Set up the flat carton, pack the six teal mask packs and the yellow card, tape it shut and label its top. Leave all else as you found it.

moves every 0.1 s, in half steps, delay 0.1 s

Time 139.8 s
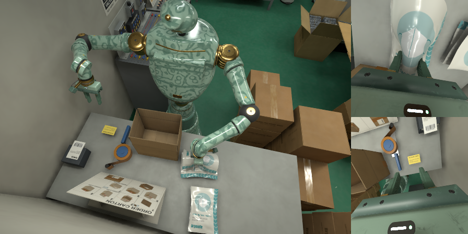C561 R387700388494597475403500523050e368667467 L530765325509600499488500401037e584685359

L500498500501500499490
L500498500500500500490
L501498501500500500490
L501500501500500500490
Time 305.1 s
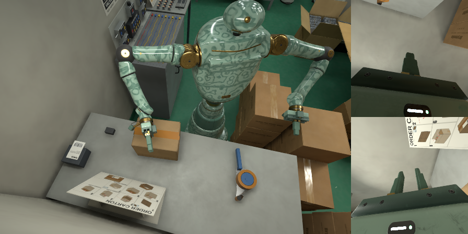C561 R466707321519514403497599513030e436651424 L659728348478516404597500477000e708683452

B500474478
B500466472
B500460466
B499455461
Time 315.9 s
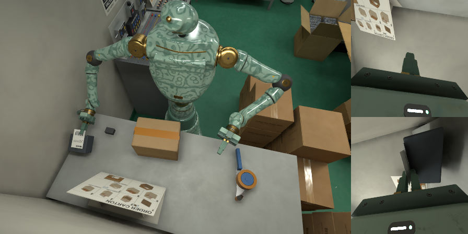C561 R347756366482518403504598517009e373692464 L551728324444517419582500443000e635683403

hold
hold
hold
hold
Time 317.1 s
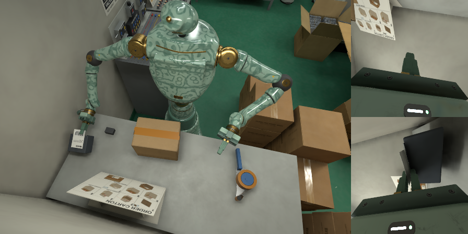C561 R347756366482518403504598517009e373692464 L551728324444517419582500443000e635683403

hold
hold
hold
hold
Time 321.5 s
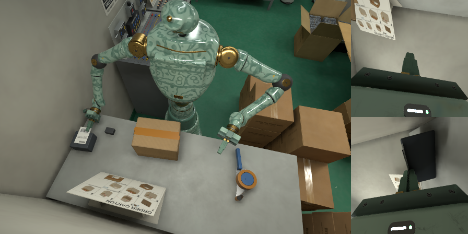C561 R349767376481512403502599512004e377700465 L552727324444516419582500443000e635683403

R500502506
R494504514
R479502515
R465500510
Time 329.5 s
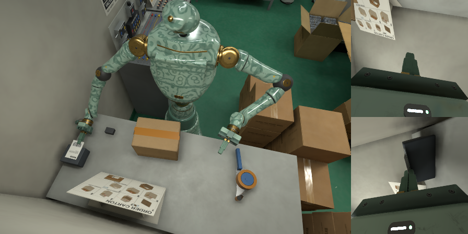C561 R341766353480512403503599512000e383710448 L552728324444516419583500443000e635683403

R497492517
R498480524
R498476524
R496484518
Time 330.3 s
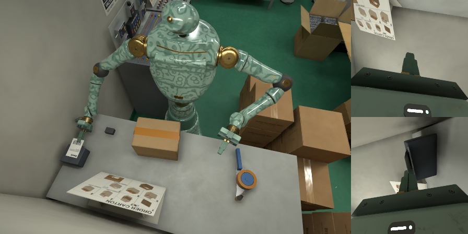C561 R342763356480514403505599513000e380706453 L552728323444517419582500443000e635683403

R497438574504494507500e461416566
R508432579506490506500e464402566
R535428553511474506500
R564428516518456504500
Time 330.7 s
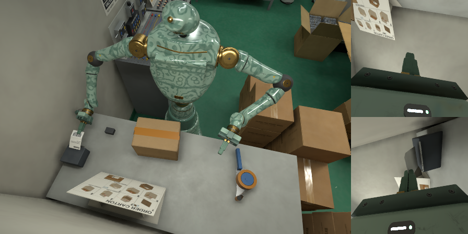C561 R345752367481514403504599514000e374693464 L552728323444516419582500443000e636683403

R586430494521446507500
R599436487518446507500
R602436492515448507500
R600438497514450506500
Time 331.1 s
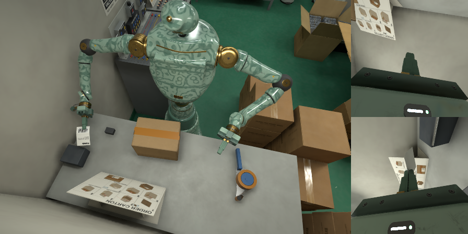C561 R362738366513526404493597525000e370676469 L552728324444516419582500443000e635683403

R602442501511452506500
R603444502510454504500
R605448504508456503500
R606450505507458501500
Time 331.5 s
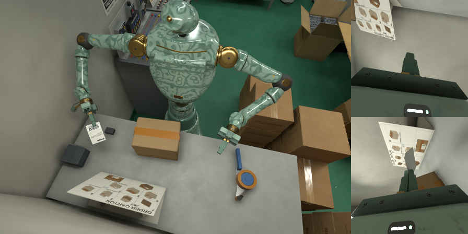C561 R386725366545535418479594528000e370666471 L552728324444516419583500443000e635683403

R609454505507458501500
R609458505504460501500
R610462507504460501500
R612466508503460500500
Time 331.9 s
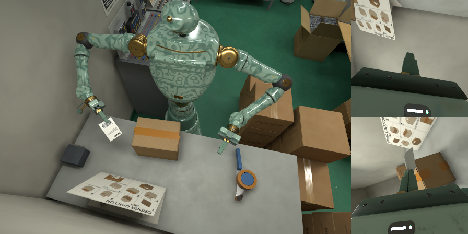C561 R408717367565538435470592525000e369667469 L552728324444516419583500444000e635683403

R610470509504462499500
R610476509504462499500
R612482511503462497500
R612488511501460499500
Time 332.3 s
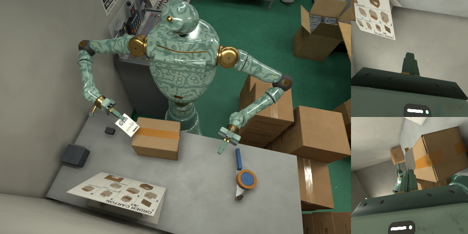C561 R428712369579539453466592519000e369675465 L552727324444516419583500444000e635683403

R613496512500460497500
R612506514501462496500
R607516518501460496500
R597522519501462496500
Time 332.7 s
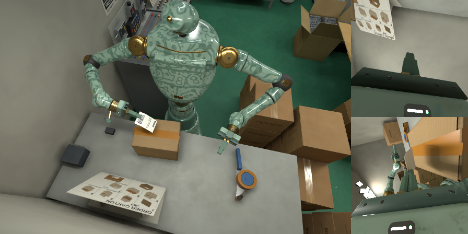C561 R454713372591537481464593508000e374693448 L552728324444517419583500444000e635683403

R562516512501476496500
R523506506
hold
hold
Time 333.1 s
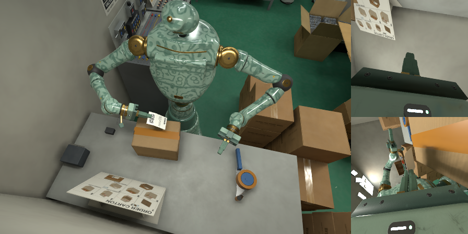C561 R462715374593536491465593505000e377698442 L552727324444516419582500443000e635683403

hold
hold
R499528496500500508500
R496554493500502517500
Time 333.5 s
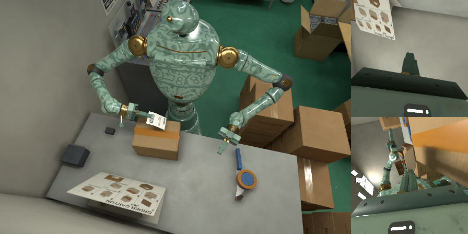C561 R462715373593536491464593505000e377698442 L552728324444516419582500443000e635683403

R494558491500502517500
R493550493498502513500
R492544497499502510500
R490540501500502508500
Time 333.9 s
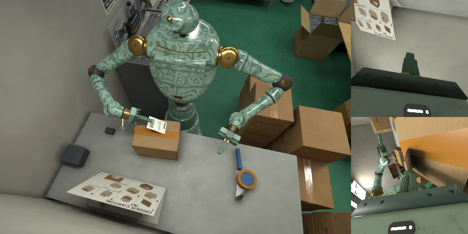C561 R461727372588546490455589505000e378699441 L552728324444516419582500443000e635683403

R490536501500500508500
R493530501500500506516
R496518501
hold
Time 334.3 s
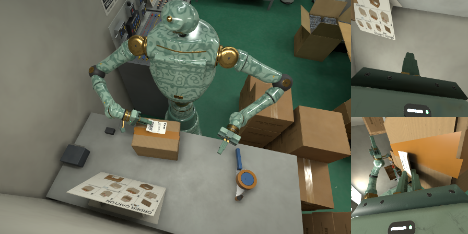C561 R459734372586549490451587505016e379700441 L552728324444516419582500443000e635683403

hold
R496502501501500501510
R483498503501500504500
R466496505501500507500
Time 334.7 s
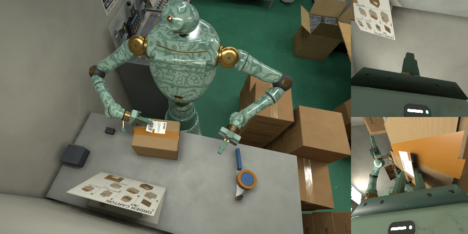C561 R459734372586549490451587505024e379700441 L552728324444516419583500444000e635683403

R452486505501500510500
R449478505501500513500
R467482504
R489492503
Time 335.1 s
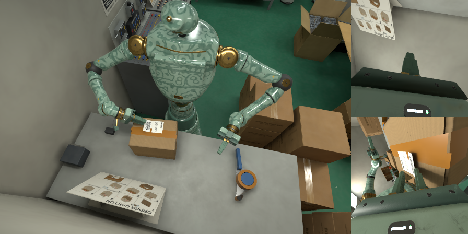C561 R450731373583556490445583506026e376695444 L552727324444516419582500443000e635683403

hold
hold
hold
hold
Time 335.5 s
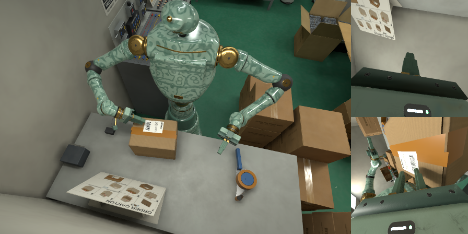C561 R449730373582556490445583506026e375694444 L552728324444516419582500443000e635683403

hold
hold
hold
hold
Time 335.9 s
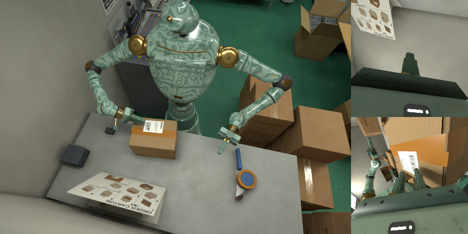C561 R449730373582556490445583506026e375694444 L552728324444516419582500443000e635683403

hold
hold
hold
hold
R514504494501500516474
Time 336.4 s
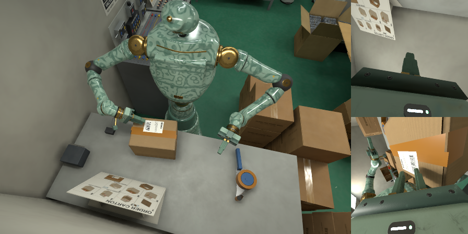C561 R449730373582556490445583506026e375694444 L552728324444516419582500443000e635683403

R527508487503498528500
R530520488503498523500
R518532493
R508530500
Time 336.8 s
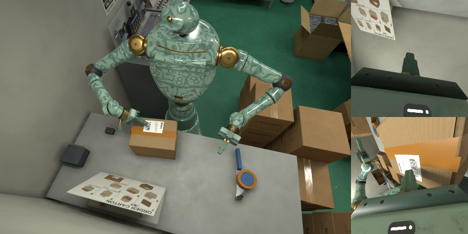C561 R454734371574567492434574507000e377694438 L552728324444516419583500444000e635683403

R501520501
R499512501
R499512501
R499502501
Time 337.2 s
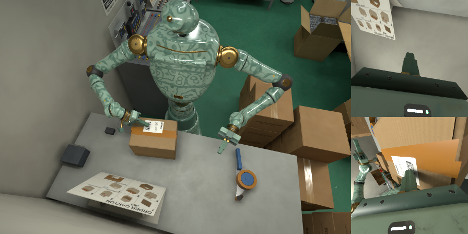C561 R455737371574566492434575506000e378696438 L552727324444516419582500443000e635683403

R503490500
R520482500
R537480497
R547496496
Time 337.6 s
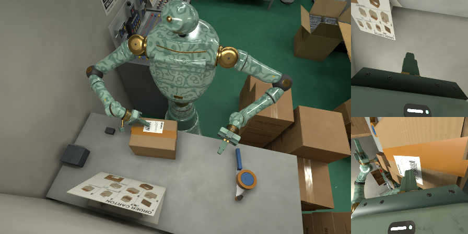C561 R458734371574567492434574507000e378696436 L552727324444516419582500443000e635683403

R544512496
R527518499
R508516500
R500512500
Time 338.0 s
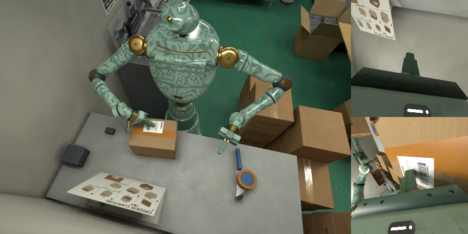C561 R464736370574567492434574507000e381699433 L552728324444516419582500443000e635683403

R499512501
R499502501
R503490500
R518482499
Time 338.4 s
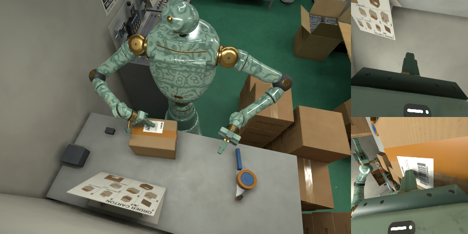C561 R464736370574566492434575507000e381699433 L552728324444516419583500443000e635683403

R537480497
R547496496
R544512496
R525518497
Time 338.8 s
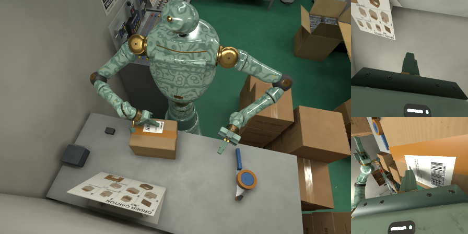C561 R472735369574567492433574507000e383700429 L552728324444516419583500444000e635683403

R508516500
R501512501
R500512503
R500502503
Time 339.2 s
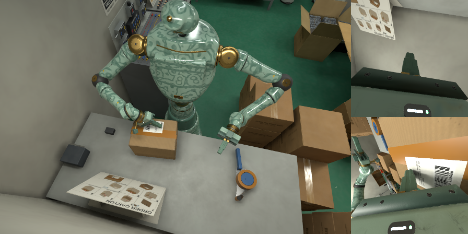C561 R474737369574566492434575506000e385702427 L552727324444516419582500443000e635683403

R500492503
R500490503
hold
hold
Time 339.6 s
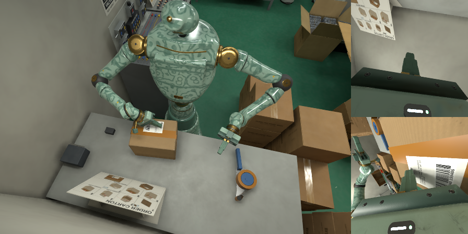C561 R474735369574567492434574507000e385702427 L552728324444516419582500443000e635683403

hold
R500470500500500500540
R497438500500500500540
R480418503500500500540
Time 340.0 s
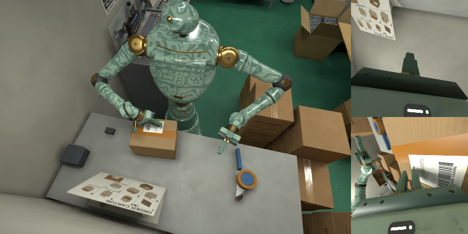C561 R474731369574567492434574507027e385701427 L552728324444516419582500443000e635683403

R463412505500500500520
R452408505
R450408507
R452408505
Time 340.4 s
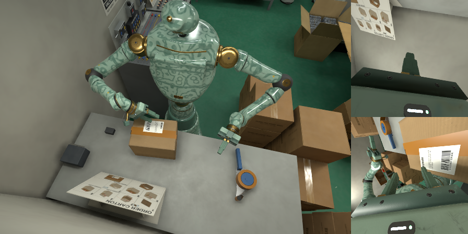C561 R466713370574567491433574507060e380692428 L552727324444516419582500443000e635683403

R453408507
R452408505
R455414505
R470444504
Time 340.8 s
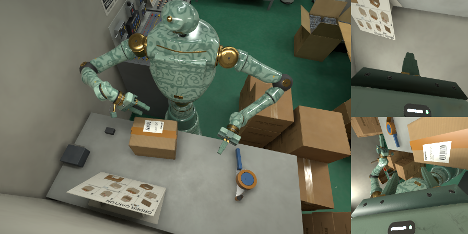C561 R456694371574567491433574507060e376683430 L552728324444516419582500443000e635683403

hold
R500498500
hold
hold
